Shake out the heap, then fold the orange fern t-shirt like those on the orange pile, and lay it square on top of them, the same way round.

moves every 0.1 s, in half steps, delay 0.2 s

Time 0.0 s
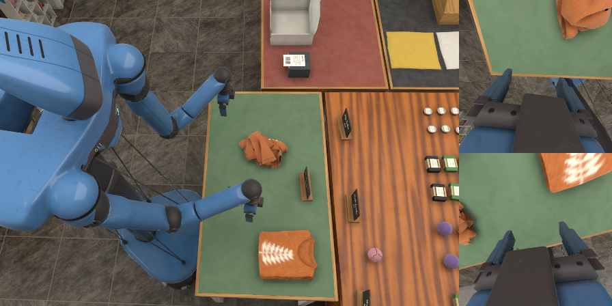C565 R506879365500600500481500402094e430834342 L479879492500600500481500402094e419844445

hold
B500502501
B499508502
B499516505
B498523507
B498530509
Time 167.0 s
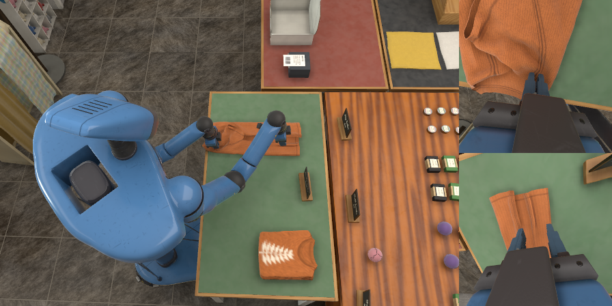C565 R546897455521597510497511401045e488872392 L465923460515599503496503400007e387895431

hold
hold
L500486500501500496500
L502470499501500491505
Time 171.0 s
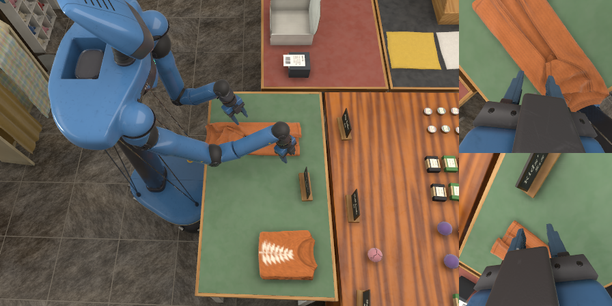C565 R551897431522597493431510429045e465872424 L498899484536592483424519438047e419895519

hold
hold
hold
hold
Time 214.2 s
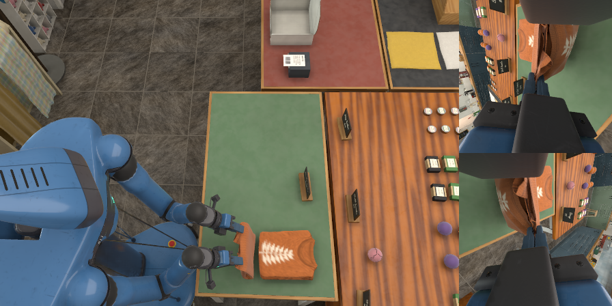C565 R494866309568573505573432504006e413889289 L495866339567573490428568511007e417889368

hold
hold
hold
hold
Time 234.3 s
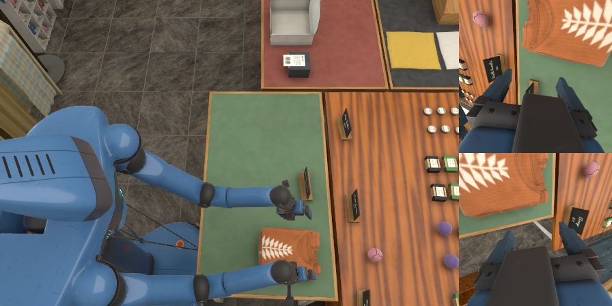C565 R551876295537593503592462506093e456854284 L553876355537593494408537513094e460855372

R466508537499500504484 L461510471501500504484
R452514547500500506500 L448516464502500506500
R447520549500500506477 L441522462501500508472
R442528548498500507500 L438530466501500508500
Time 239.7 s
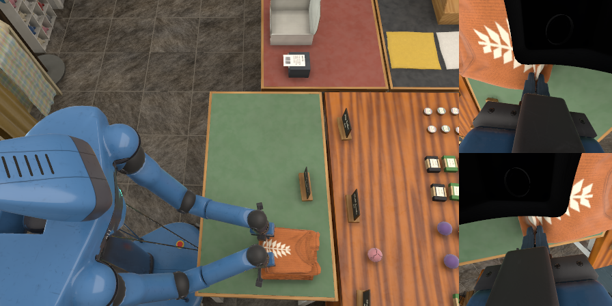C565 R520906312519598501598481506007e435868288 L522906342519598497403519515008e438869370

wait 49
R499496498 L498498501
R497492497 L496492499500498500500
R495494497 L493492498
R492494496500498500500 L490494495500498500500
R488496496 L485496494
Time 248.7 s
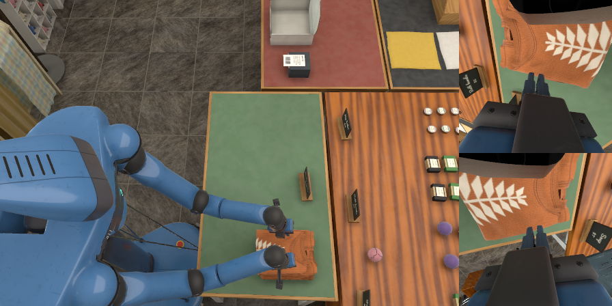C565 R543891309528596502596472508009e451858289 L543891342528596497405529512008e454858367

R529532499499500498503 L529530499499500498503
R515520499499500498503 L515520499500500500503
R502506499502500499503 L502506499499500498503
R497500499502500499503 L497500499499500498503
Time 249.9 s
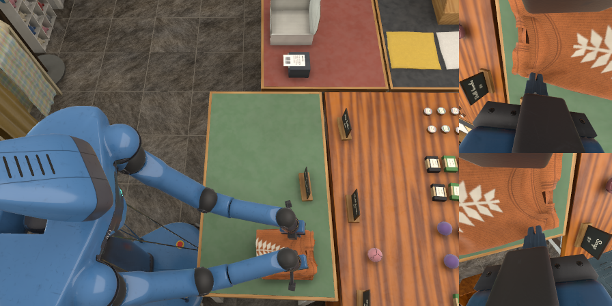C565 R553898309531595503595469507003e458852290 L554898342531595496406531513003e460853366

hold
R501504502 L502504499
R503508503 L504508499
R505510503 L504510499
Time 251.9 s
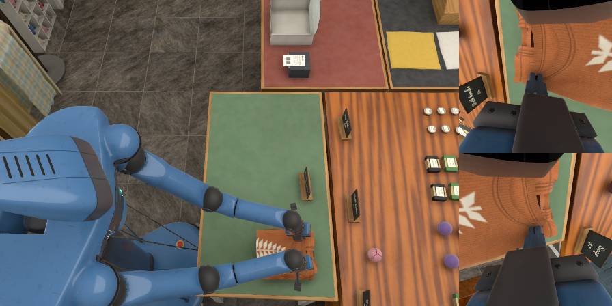C565 R560905309531595503595469508002e463847291 L560905341530595496406531513003e466848365

hold
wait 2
R498504501 L500504500
R500506500 L500508500
hold
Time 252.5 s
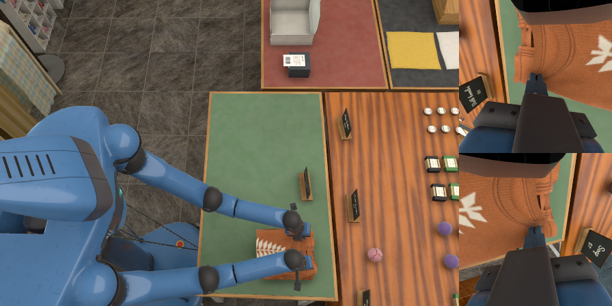C565 R559905309531595503595469508002e463847291 L560905341531595496406531513003e465848365

R502502499 L504502499
R506502500 L508502499
R511500501 L510500499
R513500500 L513500500
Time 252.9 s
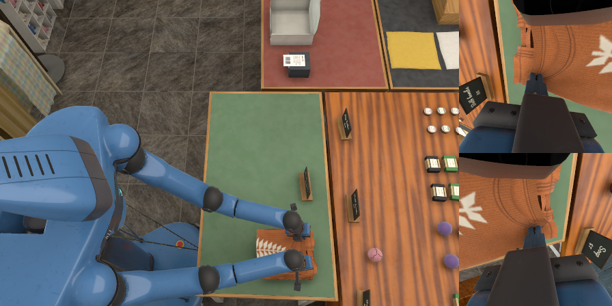C565 R560906309531595503595469508002e463846291 L561906341531595496406531513003e466847365

R512500498 L513502500
R508502499
hold
R500498500
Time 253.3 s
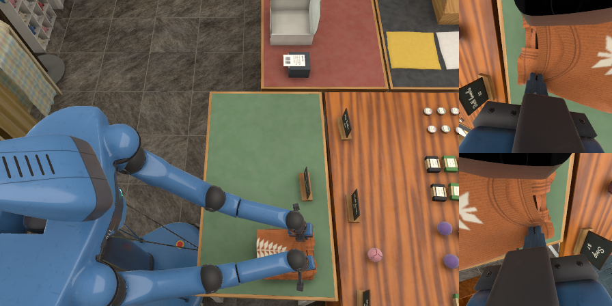C565 R562906309531595503595469508002e466843291 L563906341530595496406531513003e468844365

hold
hold
hold
R502502499
R502502499 L502502499
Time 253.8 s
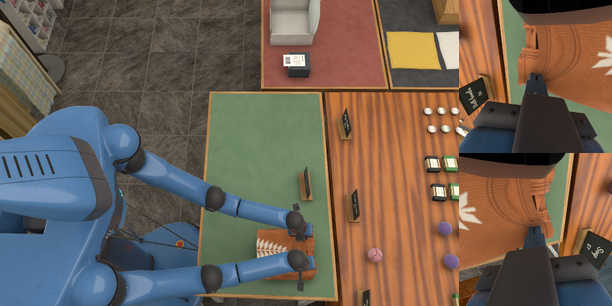C565 R562906309531595503595469508002e466843291 L563906341531595496406531513003e469844365

hold
hold
hold
R501494502 L500494500
R501488502 L500488500
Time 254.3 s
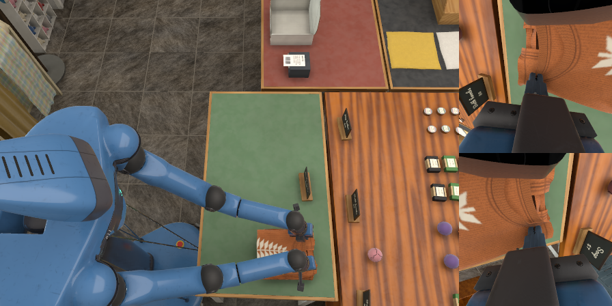C565 R562906309531595503595469508002e466843291 L563906341531595496406531513003e469844365

R498484501 L498484501
R496482501 L496482499
R492482502 L493482498
R488484502 L489482497
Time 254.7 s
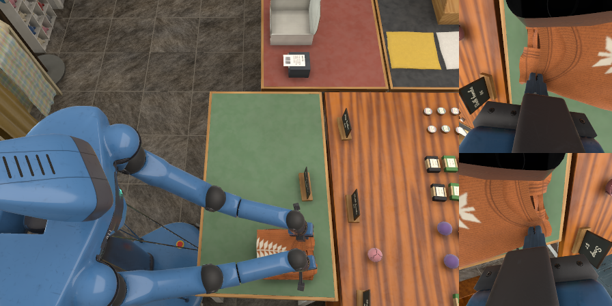C565 R563904309531595503595469508002e466843291 L563904341530595496406531513003e468844365

R482488502 L483486499
R478494503 L477494499
R476502504 L475502500
R477508501 L477510499
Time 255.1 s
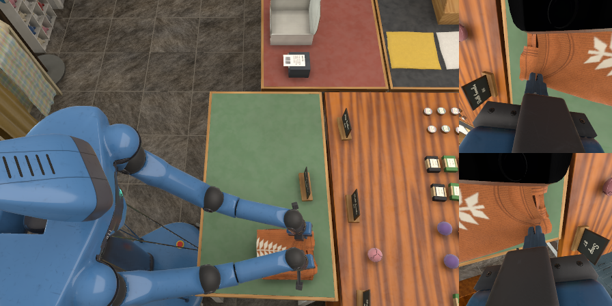C565 R560901310531595503595469508002e463846291 L561901341531595496406531513003e466847365

R485514501 L485514499
R494516500 L494516500
R498520501 L500518500
R500520500 L500520500
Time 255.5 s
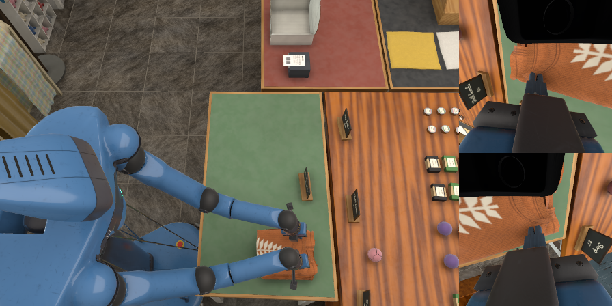C565 R555902310531595503595469508002e459851291 L556903341531595496406531513003e462852366

R498516501 L498516501
R497514499 L498514501
R500510500
R500510500 L500510500
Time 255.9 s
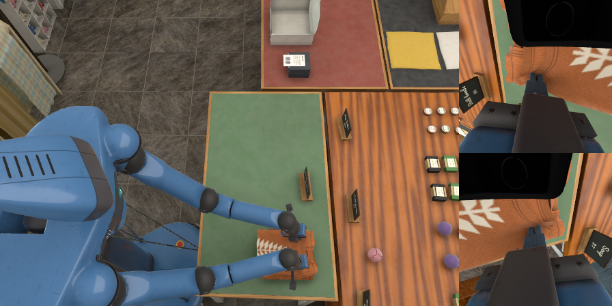C565 R555906310531595503595469508002e459851291 L556906341531595496406531513003e461852366

hold
hold
hold
R500506500 L500508500
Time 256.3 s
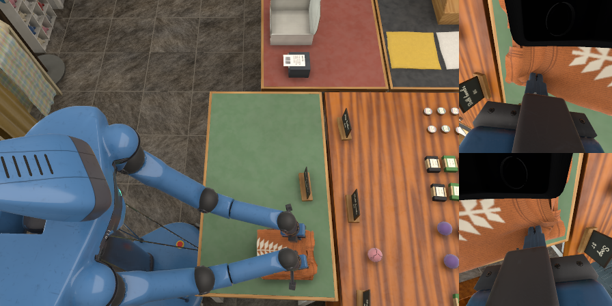C565 R555906310532595503594468508002e459851291 L556906341531595496406531513002e462852366

R502504499 L502506499
R504506499 L504506501
R506506498 L504506501
R506504500 L506506500
R508506499 L510506499
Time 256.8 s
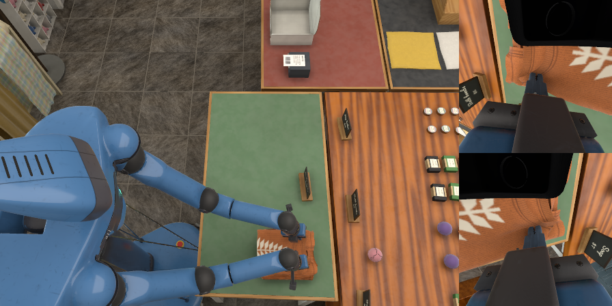C565 R555906310531595503595468508002e459851291 L556906341531595497406531513003e462852366

R512506498 L513506500
R514504498 L513506500
R513504500 L513506500
R510506499 L511506501
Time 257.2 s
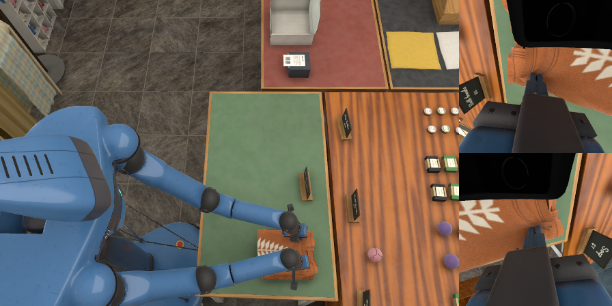C565 R557906310531595503595469508002e461849291 L558906340531595496406531513003e463850365

hold
R506504498
hold
hold
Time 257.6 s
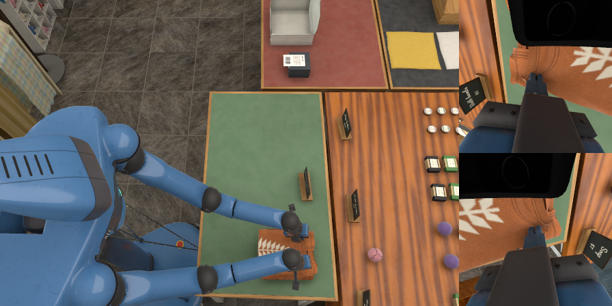C565 R558906310531595503595469508002e462848291 L559906340530595496406531513003e465848365

R506504500 L506506500
R508504499 L508506499
R512504498 L511506501
R512504498 L513506500
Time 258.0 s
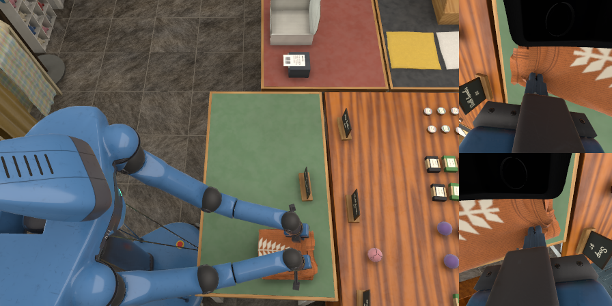C565 R559906310531595503595469508002e463847291 L559906340531595496406531513003e465848365

R512506498 L513506500
R512504498 L513504500
R511504496 L511506501
R510504497 L511504501
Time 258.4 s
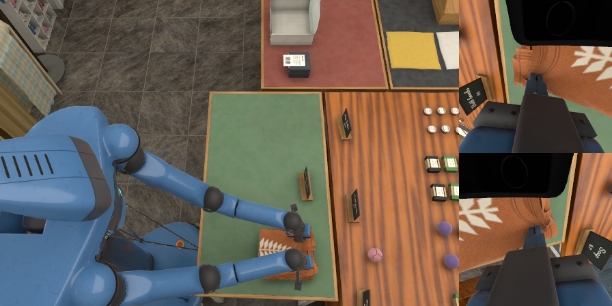C565 R560906310531595503595469508002e464845291 L561906340530595496406531513003e467846365

hold
R504504501
hold
hold
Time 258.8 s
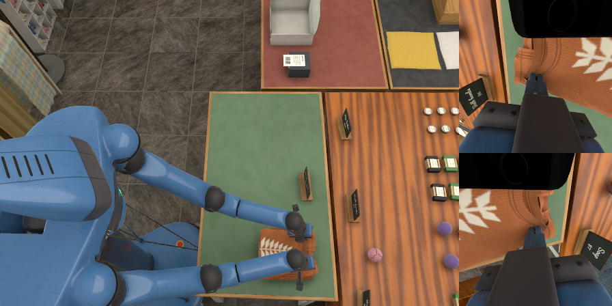C565 R562906309531595503595469508002e466843291 L563906340530595496406531513003e468844364

L503506501
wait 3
R504488499 L504490501
R504472499500500500507 L504474501500500500507
R504462499 L503462501
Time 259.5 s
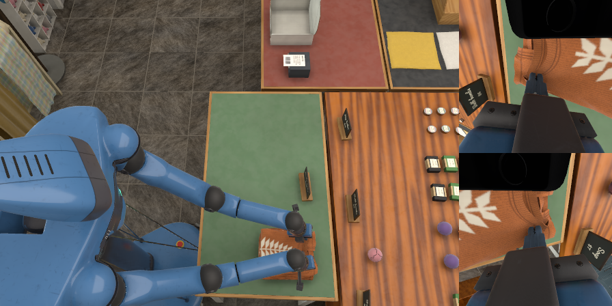C565 R562906309531595503595469508002e466843291 L563906340530595496406531513003e468844364

R497454499500500500526 L499454503499500498526
R487448492 L490448508
R478446484499502498527 L482446514499500498531
R472448480 L475450519
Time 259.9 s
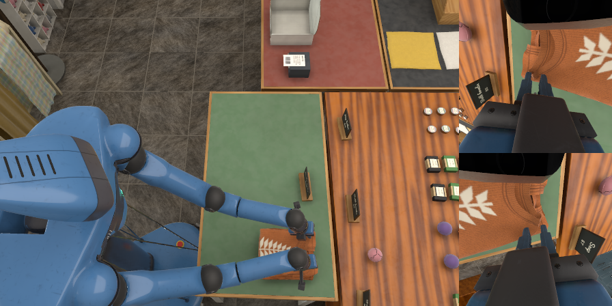C565 R562897309531595503595469508028e466844291 L563898341531595496406531513026e468845365

R469452476499500498520 L470452523499502498520
R465458476 L468456525
R461462477500502500513 L466460526500500500513
R458464476 L462464525500500500500
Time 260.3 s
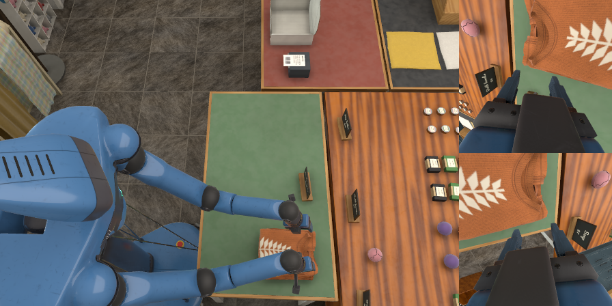C565 R555886304533594502594467507063e461850289 L557886345533594495407533513063e463850367

R458468476500500500511 L459470524500502500511
R457472478 L459474524
R457478478500500500507 L461478521500500500507
R462484481 L464482520
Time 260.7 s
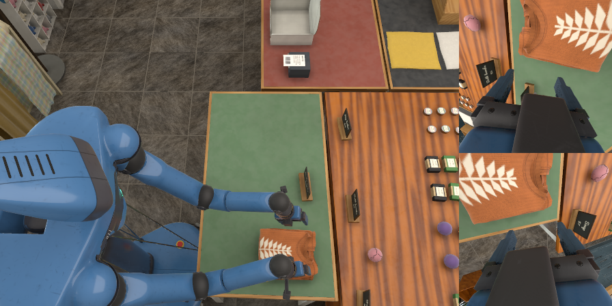C565 R546878299533594502594466506086e455855286 L549878351533594495407534514087e459856370

R468488485500502500500 L470486516
R482494491 L482494510500500500500
R495498497500500500500
hold
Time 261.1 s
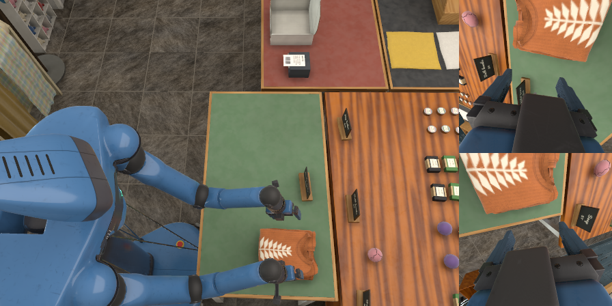C565 R538875295534594502594466505093e450859284 L541875355534594495407534514094e454859372

hold
hold
hold
hold
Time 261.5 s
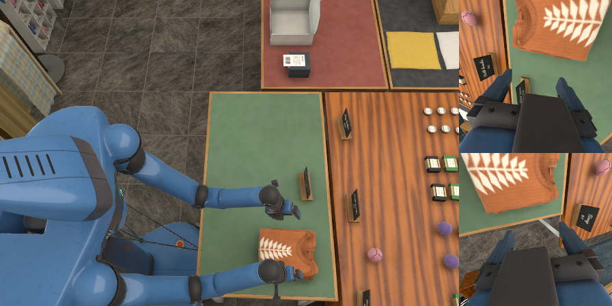C565 R538875295534594502594466506093e450860284 L541875355534594495407534514094e454860373

hold
hold
hold
hold
hold
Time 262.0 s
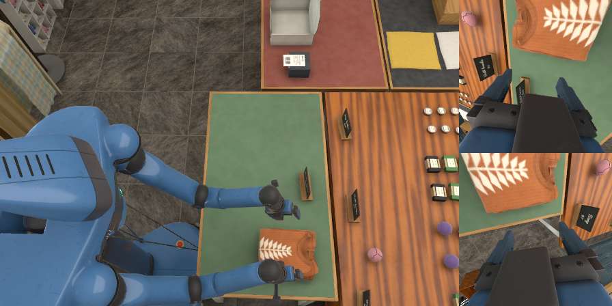C565 R538875295534594502594466506093e450860284 L541875355534594495407534514094e454860373

hold
hold
hold
hold
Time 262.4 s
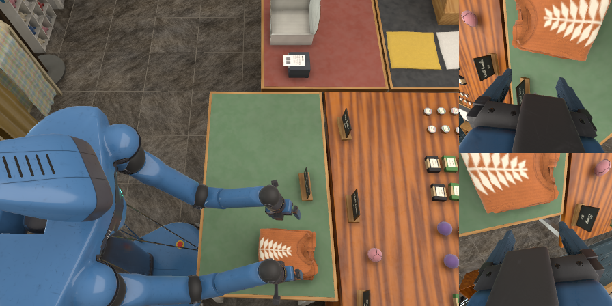C565 R538875295534594502594466506093e450860284 L541875355534594495407534514094e454860373

done
